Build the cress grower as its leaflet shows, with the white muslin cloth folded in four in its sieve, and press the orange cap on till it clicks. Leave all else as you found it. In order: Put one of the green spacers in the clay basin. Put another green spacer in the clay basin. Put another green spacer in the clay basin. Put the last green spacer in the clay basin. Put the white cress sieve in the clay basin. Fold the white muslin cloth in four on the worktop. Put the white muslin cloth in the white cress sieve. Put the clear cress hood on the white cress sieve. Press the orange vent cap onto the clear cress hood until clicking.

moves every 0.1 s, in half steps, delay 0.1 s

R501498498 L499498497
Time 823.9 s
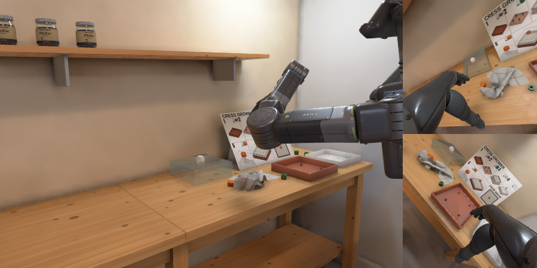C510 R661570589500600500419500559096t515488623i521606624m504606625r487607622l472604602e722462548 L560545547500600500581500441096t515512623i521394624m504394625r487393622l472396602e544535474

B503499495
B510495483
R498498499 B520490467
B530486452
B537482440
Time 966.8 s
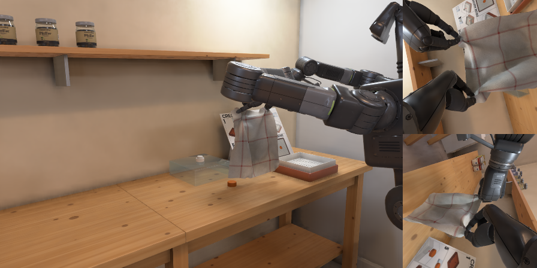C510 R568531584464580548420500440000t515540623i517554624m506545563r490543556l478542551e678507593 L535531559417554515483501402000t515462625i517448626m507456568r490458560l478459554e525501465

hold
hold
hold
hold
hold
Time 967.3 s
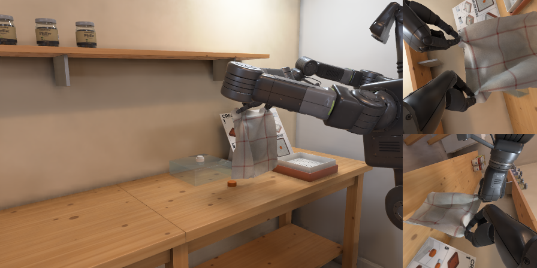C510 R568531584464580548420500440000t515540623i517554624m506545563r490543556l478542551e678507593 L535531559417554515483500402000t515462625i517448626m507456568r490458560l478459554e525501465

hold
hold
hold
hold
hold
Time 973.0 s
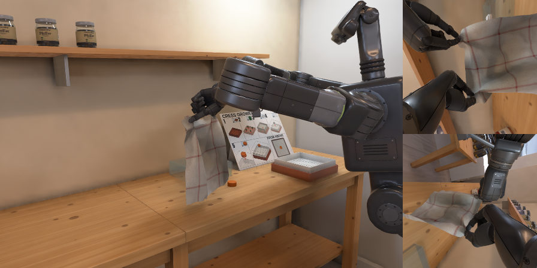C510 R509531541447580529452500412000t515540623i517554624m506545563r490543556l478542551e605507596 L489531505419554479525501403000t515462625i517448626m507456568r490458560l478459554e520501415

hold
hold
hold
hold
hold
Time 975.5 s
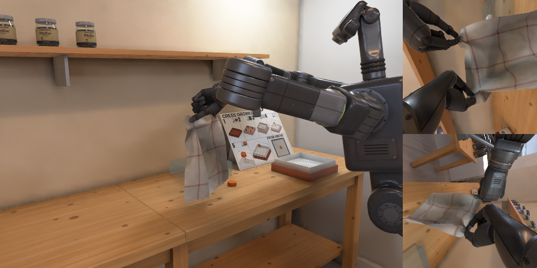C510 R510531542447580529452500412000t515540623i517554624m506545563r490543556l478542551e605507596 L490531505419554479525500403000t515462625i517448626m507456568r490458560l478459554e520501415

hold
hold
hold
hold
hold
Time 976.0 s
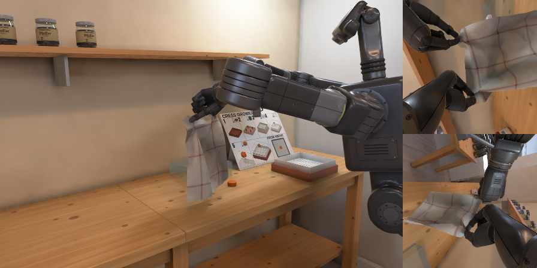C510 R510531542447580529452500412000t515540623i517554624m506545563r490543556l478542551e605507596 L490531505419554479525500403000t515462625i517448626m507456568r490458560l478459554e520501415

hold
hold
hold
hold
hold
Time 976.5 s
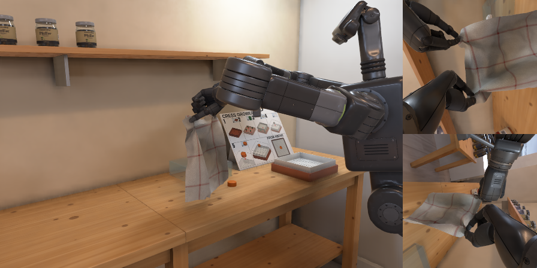C510 R510531542447580529452500412000t515540623i517554624m506545563r490543556l478542551e605507596 L490531505419554479525500403000t515462625i517448626m507456568r490458560l478459554e520501415

hold
hold
hold
hold
hold
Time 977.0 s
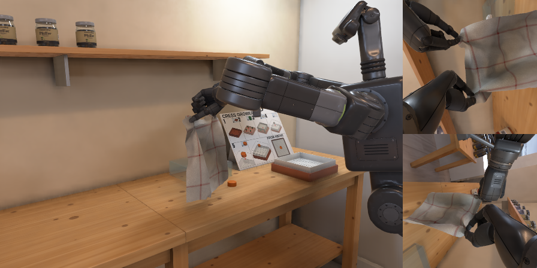C510 R510531542447580529452500412000t515540623i517554624m506545563r490543556l478542551e605507596 L490531505419554479525500403000t515462625i517448626m507456568r490458560l478459554e520501415

hold
hold
hold
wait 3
R493502516500508500500 L486500523500506500500
R481504534500514500500 L465502547500514500500
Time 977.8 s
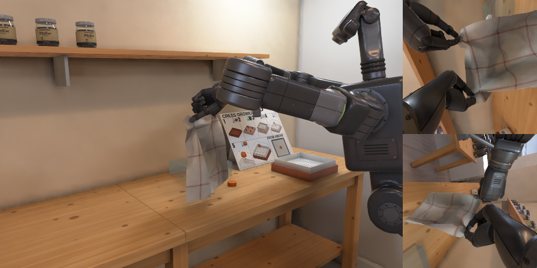C510 R510531542447580529452500412000t515540623i517554624m506545563r490543556l478542551e605507596 L490531505418554479525500403000t515462625i517448626m507456568r490458560l478459554e520501415

R470508548500522500500 L447506568500522500500
R465508555500526500500 L440506577500526500500t501491497i502509497
R464508559500526502500 L435506582500528502500t501489497i502510497m500500499r500500499l500500499e487500541
R464508561500528502500 L434504585500530502500i502511496m500500498r500500498
R466508559500528502500 L434504587500530502500t501488497m500500497l500499498
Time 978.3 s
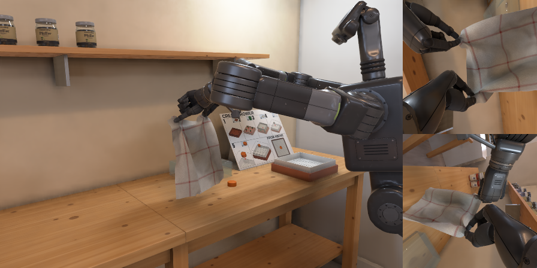C510 R501533555454580539435500424000t515540623i517554624m506545563r490543556l478542551e604508594 L475534524416554495505500400000t515462625i517448626m507456567r490458560l478459554e516502423

R465506557500526500500e487494484 L437504582502528502500t501486496i502512496m500500497r500499498
R472512548500524500500 L447508568502526502500t501485495i502513495m500499498r500499498l500499498
R481514532500522502500 L460510550502522502500i501513495m500499498
R502526502 L489520516500514500500
R518532477502504502500 L513526483
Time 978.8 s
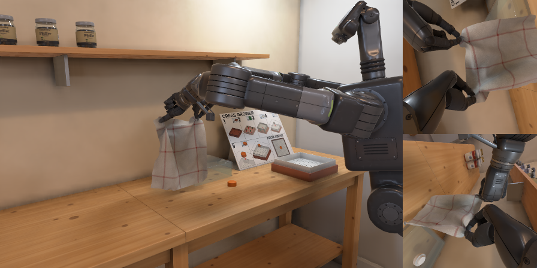C510 R494537567463580548420500439000t515540623i517554624m506545563r490543556l478542551e601507591 L461536542417554513484500401000t515461625i517448626m507455563r490457557l478458551e514503436

R529532456 L527524459t501488496i502512495r499500499
R532522448 L532518448t501491498i502509497m500500501
R533514444 L533516444t501492498m500501502r500500501l501501501
R534512441 L532514442i501509497m500501503r500501503l501501502
R533514444 L533514444496502499500m500501503l501501503
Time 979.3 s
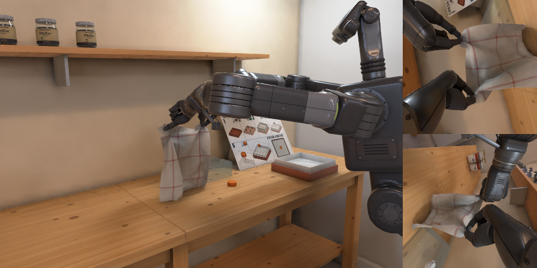C510 R501544555463579549420500440000t515540623i517554624m506545563r490543556l478542551e601509592 L467543530417554515483500402000t515460625i517447626m507455564r490457557l478459552e515508425

R535518445e492498491 L533518446491504495500r500501502e518498450
R535524447e490500490 L536526449484508493500m500500502
R538528449e490506492 L536532451480508491500i502510497
R540538448497500496500e488516492 L538542451478510490500t501491497i502511496
R540542450495500497500e488520492 L538546451476510492500t501490497i502512496m500500499r500499499l500500499
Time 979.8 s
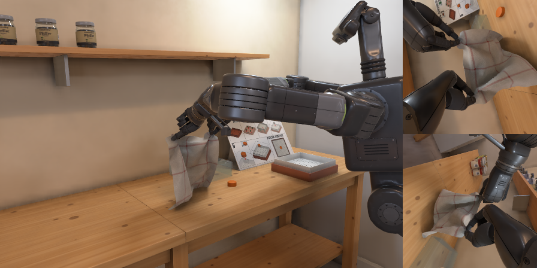C510 R509550541463579549420500440000t515540623i517554624m506545563r490543556l478542551e599510590 L475550516421559512477490403000t514461625i517447626m507456568r490459560l479460554e519509412

R542548450495500497500e488524490 L542550448476510492500t501488496i502513495m500500498r500499498
R544550448495500497500e486526488 L544554448477510494500t501487496i502514495m500500497l500499498
R542554448493500495500e486530488 L542558450475512494500t501488496i502513495m500500497r500499498
R540560450495500495500 L540562452473512495500t502490497i502512496m500499498
R537558457495500497500 L537558457473514495500i502511496
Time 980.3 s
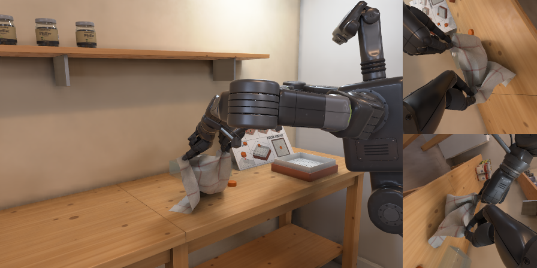C510 R519564527466583545420500440000t515540623i517554624m506545563r490543556l478542551e596516588 L485564503425566507467471410000t514460625i516447626m507456564r490457557l478459552e523511404

R537558457495500497500 L537562457473514495500t502492498i502510497m500500501r500501501
R532552462495500497500 L532552462477512498500i501508497m500501502r500501502l501501501
R525540469 L525540471481508497500t501491497m500501503l501501502
R515522483498500498500 L516522485487504498500r500500502
R507506495 L507508495m500500502
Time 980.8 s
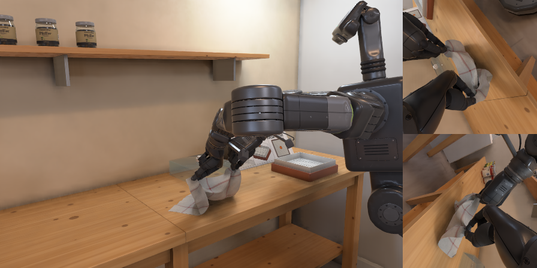C510 R526577517468585542420500440000t515540623i517554624m506545563r490543556l478542551e593525584 L493578493427569501457455421000t514462626i517449625m507456566r490458559l479460553e524514401

Li501507498
L502496500500500500500
hold
hold
L502498502
hold
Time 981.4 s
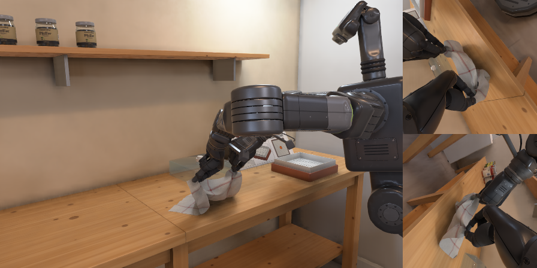C510 R527578517469585542420500440000t515540623i517554624m506545563r490543556l478542551e593526584 L493579493427569500457455422000t514462625i517449626m506456568r490458560l479460554e524514401

R500498502
hold
hold
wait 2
R506500497495500497500 L505500493495504497500
R509502492488500492500 L510502488490508492500
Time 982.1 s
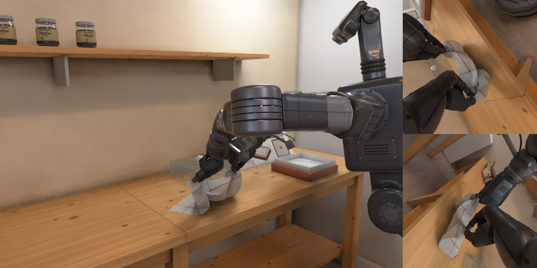C510 R526578517469585541420500440000t515540623i517554624m506545563r490543556l478542551e593526584 L493579493427569500457454422000t514462625i517449626m506456568r490458560l479460554e524514401

R508504490486500488500 L513504483488512490500e502490498
R508504490484500489500 L515506483488512488500
R510504490484500489500 L513506483488512488500
R510506490484500489500e505506505 L513506483488512488500
R510506490484500489500 L513504481488512488500
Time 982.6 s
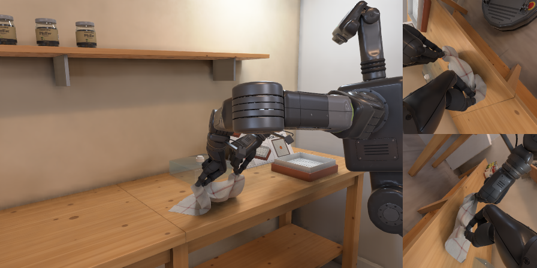C510 R529580514478593530420500440000t515540623i517554624m506545563r490543556l478542551e594529585 L496581488434576500445452432000t514462625i517449626m506456568r490458560l479460554e524513401

R508504490484500489500 L515504481487512486500
R510506490484500489500 L513506481488512488500
R508504490484500489500 L513506483488512488500
R508506490486500488500 L514506485488512490500
R509504492488500490500 L510502488490510490500
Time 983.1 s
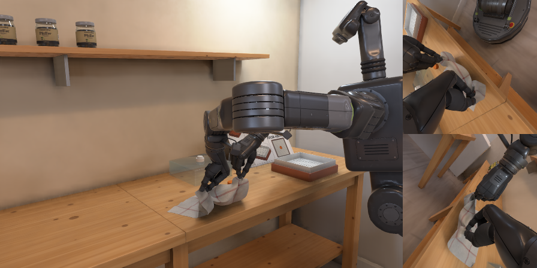C510 R531582511488598516420500440000t515540623i517554624m506545563r490543556l478542551e595531587 L499583484443582498432452444000t514462625i517449625m506456568r490458560l479460554e524512401

R507500495493500495500 L507500493
hold
R502498500
hold
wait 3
L500498500
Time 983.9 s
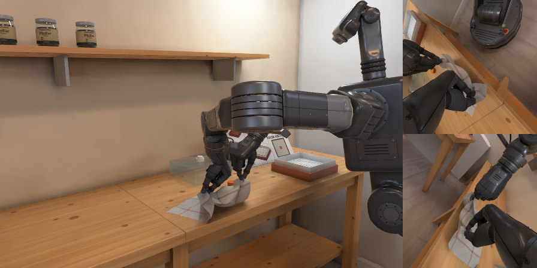C510 R531582510491599512420500440000t515540623i517554624m506545563r490543556l478542551e596533587 L500584482446584497429452448000t514462625i517449625m506456568r490458560l479460554e524512402

hold
hold
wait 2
R496476511505500503500 L494476511506500501500
R488454522507500507500 L484452523516498501500
R480430534512500508500 L476430535525498502500
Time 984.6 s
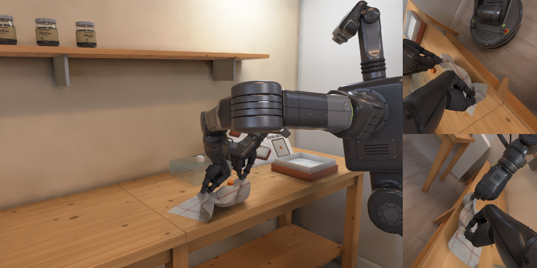C510 R531581511490599513420500440000t515540623i517554624m506545563r490543556l478542551e596532587 L500583483446584498429453448000t514462625i517449625m506456568r490458560l479460554e524512402

R476422539514500510500 L470420540529498503500
R473414543514500512500e503438506 L467414544531496503500e504486497
R471414544514500512500e505438505 L467414544531496503500
R471414546516500511500 L467414546531498503500
R471418546516500511500 L467418546531498503500
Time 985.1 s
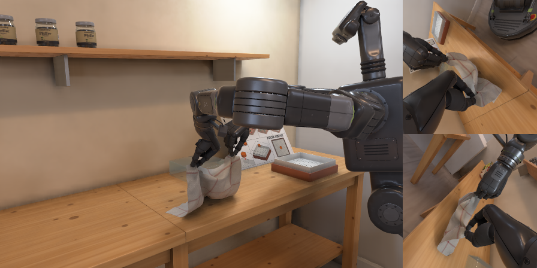C510 R524562521482595524420500440000t515540623i517554624m506545563r490543556l478542551e597518589 L491563494444581517431467436000t514462625i517449625m506456568r490458560l479460554e525510400

R468426550514500512500 L462424551531498503500
R465436555514500512500 L459436556529498503500t501489497i501508497
R460450562512500510500 L456448562527498503500t501490498e480488538
R457458566512500508500 L453458567523498506500e477488545
R453470571510500508500 L452468571521500506500t502488497e474494551
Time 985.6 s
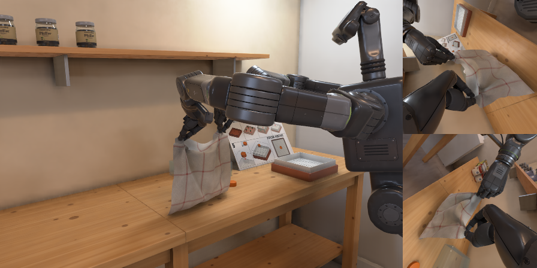C510 R514544535473589536420500440000t515540623i517554624m506545563r490543556l478542551e599509590 L481546508443574536433483428000t514463626i517450625m506456568r490458560l479460554e522508406

R452476571510500508500 L450474574519500507500t502487496i502509497m500500499r500500499e471500558
R448480576510500508500 L446476576520500509500t502486496i502510497m500500498l500500499e472506564
R450478574510500508500e497498496 L446478576520500509500t502485495i502511496m500500497r500499498l500499498e475512565
R450478574510500508500e497496494 L448478576521500506500t502484495i502513495r500499497e477518567
R453478569510500508500 L452476571521500506500m500499498l500499498e479520567
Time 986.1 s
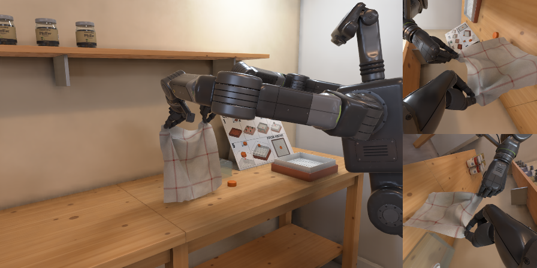C510 R501539554468584543420500440000t515540623i517554624m506545563r490543556l478542551e600508591 L467539528439563548433493426000t514462626i518449626m507456566r490458559l479459553e516508421

R464488559507500507500 L460486560517500505500m500499498e482522562
R471486546505500505500 L469486546511500504500
R486488525 L486490525507500503500t500488496i499510496
R497496509502500502500 L499494508t500490497i498508497m500500501r499500501l500500501
R504496499 Lm500501503r500501502l501501502
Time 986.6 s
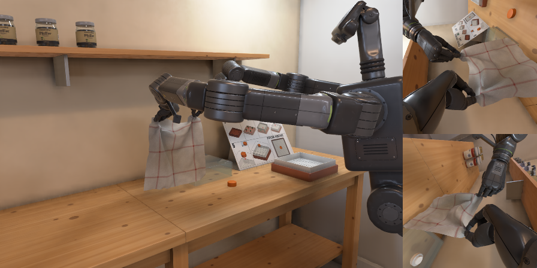C510 R492535568464580548420500440000t515540623i517554624m506545563r490543556l478542551e599508589 L457535542438555556433500425000t515461626i519449626m507455563r490457556l478458551e512511434

hold
Lm500501503r500501502l501501502
hold
hold
Lr500500501
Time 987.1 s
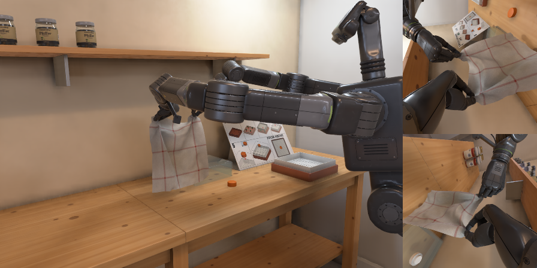C510 R492535568464580548420500440000t515540623i517554624m506545563r490543556l478542551e599508589 L457535542437554556433500425000t514462626i517449626m506456567r490458559l479460554e512511434

hold
Lm500500501
hold
hold
hold
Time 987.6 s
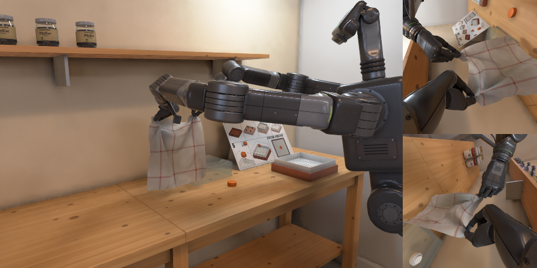C510 R492535568464580548420500440000t515540623i517554624m506545563r490543556l478542551e599508589 L457535542437554556433500425000t514462626i517449626m506456568r490458560l479460554e512511434

hold
hold
hold
hold
hold
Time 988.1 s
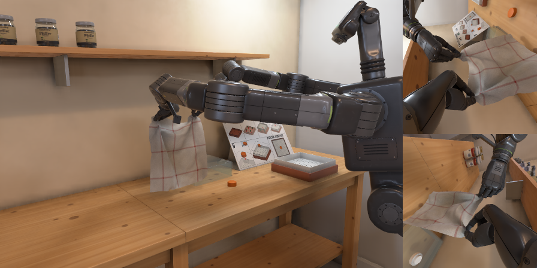C510 R492535568464580548420500440000t515540623i517554624m506545563r490543556l478542551e599508589 L457535542437554556433500425000t514462626i517449626m506456568r490458560l479460554e512511434

hold
hold
hold
hold
hold
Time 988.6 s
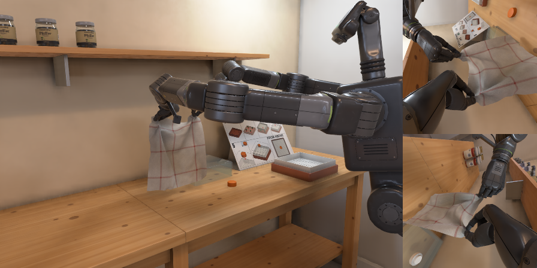C510 R492535568464580548420500440000t515540623i517554624m506545563r490543556l478542551e599508589 L457535542437554556433500425000t514462626i517449626m506456568r490458560l479460554e512511434

hold
hold
hold
hold
hold
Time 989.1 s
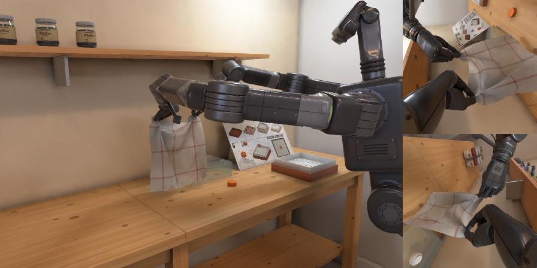C510 R492535568464580548420500440000t515540623i517554624m506545563r490543556l478542551e599508589 L457535542437554556433500425000t514462626i517449626m506456568r490458560l479460554e512511434

hold
hold
hold
hold
hold
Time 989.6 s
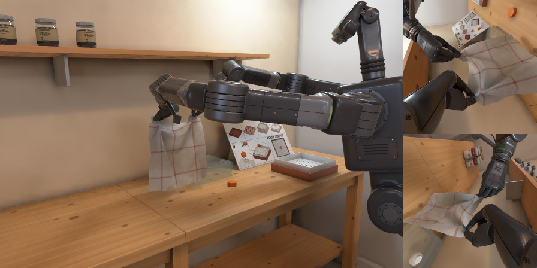C510 R492535568464580548420500440000t515540623i517554624m506545563r490543556l478542551e599508589 L457535542437554556433500425000t514462626i517449626m506456568r490458560l479460554e512511434

hold
hold
hold
hold
hold
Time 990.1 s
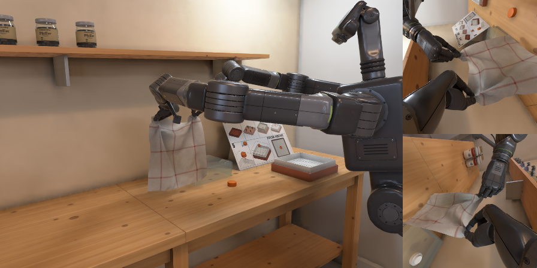C510 R492535568464580548420500440000t515540623i517554624m506545563r490543556l478542551e599508589 L457535542437554556433500425000t514462626i517449626m506456568r490458560l479460554e512511434

hold
hold
hold
hold
hold
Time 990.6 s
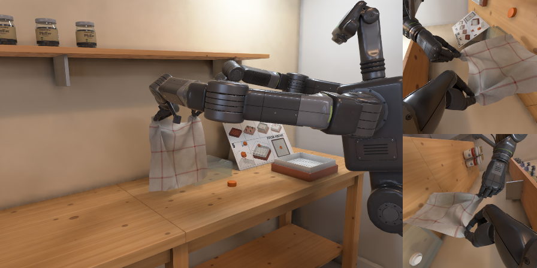C510 R492535568464580548420500440000t515540623i517554624m506545563r490543556l478542551e599508589 L457535542437554556433500425000t514462626i517449626m506456568r490458560l479460554e512511434

hold
R504500497 L502500500
R512512488 L506508497
R520524474 L508518490
R527528467 L513524483
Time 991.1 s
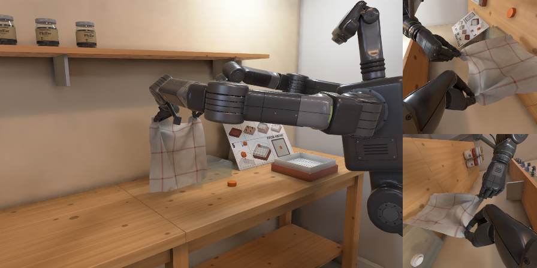C510 R493537566464580548420500440000t515540623i517554624m506545563r490543556l478542551e599508589 L458536542437554556433500425000t514462626i517449626m506456568r490458560l479460554e512512434

R530524462 L521522478
R532520460 L527518469
R534518460 L534516462
R536520459 L537520457494500501500e514498451
R537524457498500498500 L539524455487500498500e515488457
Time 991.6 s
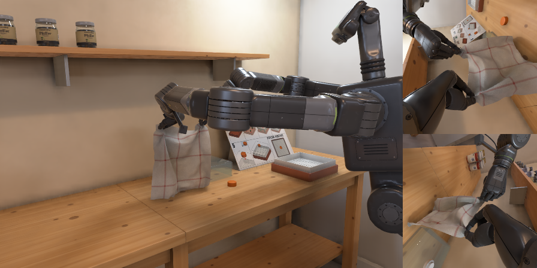C510 R500543556464579549420500440000t515540623i517554624m506545563r490543556l478542551e600510592 L463542534437554556434500425000t514462626i517449626m506456568r490458560l479460554e514515425

R537530457495500497500 L539528457483500497500e514480465
R536534459495500497500 L537534457479498498500e513486469
R534542460491500493500e496514499 L537544457475498498500e512486476
R535548457488500490500 L539548455473498497500
R535550457486500490500 L541550456471498497500
